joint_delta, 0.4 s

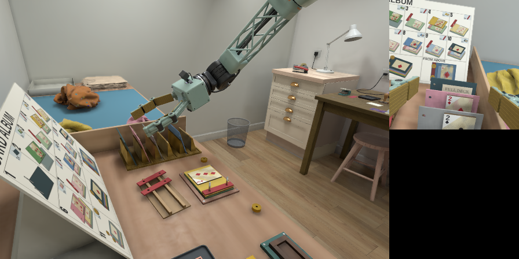R joints 65 67 73 91 55 46, 740 -867 932, 91 -1 -42, 0 -100 0, 144. Torso joints 158. Base. Camera 927 -168 1218, -45 -80 -40, -88 48 3

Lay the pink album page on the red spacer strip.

R492519482508495497500
